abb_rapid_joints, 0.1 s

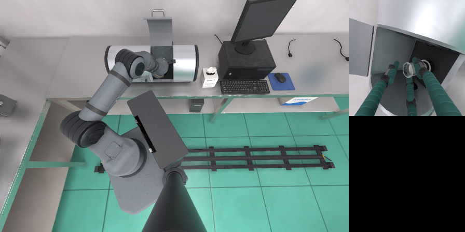R joints 65 87 72 75 -54 -33 -104, -376 -549 227, -38 -68 -63, -60 70 -39, 46. Torso joints 879. Base. Head -120 69. Camera -88 121 966, -18 -31 -93, -86 51 0
MoveAbsJ [65.0,87.1,72.4,75.0,-54.5,-32.7,-103.8], vmax, fine, tool0;
g_MoveTo 45.8;
Set_torso [878.6];
Set_base [0.0,0.0,0.0];
Set_head [-120.4,68.7];

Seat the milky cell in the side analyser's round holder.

MoveAbsJ [64.8,87.2,74.4,73.5,-53.6,-32.9,-104.7], vmax, fine, tool0;
g_MoveTo 38.2;
Set_base [0.1,-0.1,0.0];
Set_head [-120.3,68.7];
